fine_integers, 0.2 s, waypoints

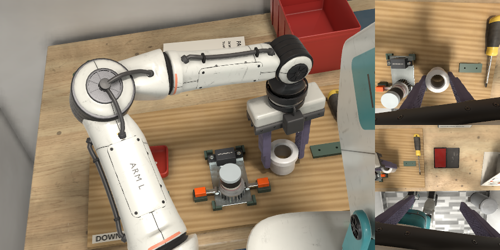R 326 -180 262, 0 0 -100, 0 -100 0, 128. L 402 91 52, 0 0 -100, 32 -95 0, 59. Camera -187 160 871, 63 12 -77, 5 -99 -11
32632,-18020,26236,-31408,10,-1,12800,40178,9095,5205,30993,5053,-79,5870

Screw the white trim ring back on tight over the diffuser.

32583,-18033,26252,-31406,41,-10,12800,40177,9095,8605,30992,5046,-76,4872
